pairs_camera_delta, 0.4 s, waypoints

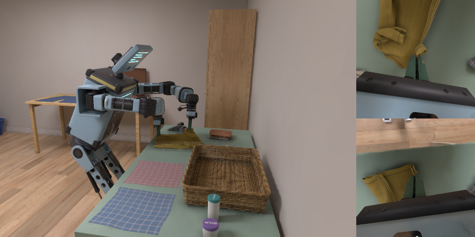R -136 108 1813, 5 92 40, 2 -40 92, 2. L 81 68 1809, -8 99 12, -8 -13 99, 3. Base. Camera 622, 1 -97 -25

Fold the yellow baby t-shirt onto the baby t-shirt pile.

R: position x=-2 y=+8 z=-19 rotation rx=+7.2 ry=+0.6 rz=-1.6 grip=+1 | L: position x=-1 y=+14 z=-39 rotation rx=+1.6 ry=+10.4 rz=+1.4 grip=+2
